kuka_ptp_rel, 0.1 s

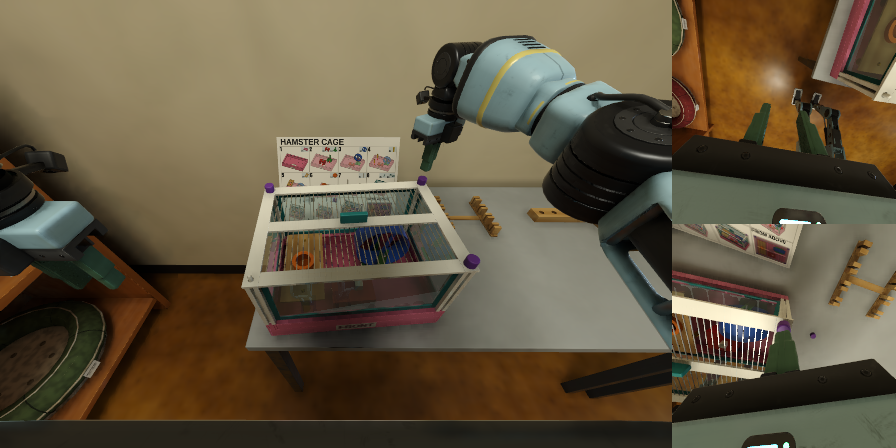R joints 124 12 -103 29 105 -95 -13, 679 -227 1060, -1 0 -100, 49 -87 0, 0. L joints 131 76 -86 131 108 -103 57, 341 333 1083, 0 0 -100, 0 -100 0, 38. Torso joints 441. Base. Head 0 45. Camera 176 0 1355, 71 0 -71, 0 -100 0

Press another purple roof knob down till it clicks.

R: PTP_REL {A1 -0.03, A2 -0.11, A3 -0.01, A4 -0.21, A5 0.00, A6 -0.02, A7 -0.10}
